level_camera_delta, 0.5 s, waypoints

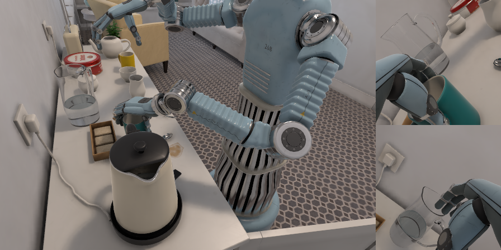R -227 240 769, 0 100 0, -92 0 -38, 108, tips 16 23 126, 25 155 127, 7 155 127, -11 156 122, -28 156 103. L -154 456 595, -7 100 4, 87 8 -49, 79, tips 16 -42 128, 25 -136 128, 6 -138 128, -11 -132 123, -28 -133 106. Camera 902, 2 60 80, 100 -4 0

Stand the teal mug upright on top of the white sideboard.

R500500500 L500500500500500500511t500506499i500494500m500494500r500495500l500496500
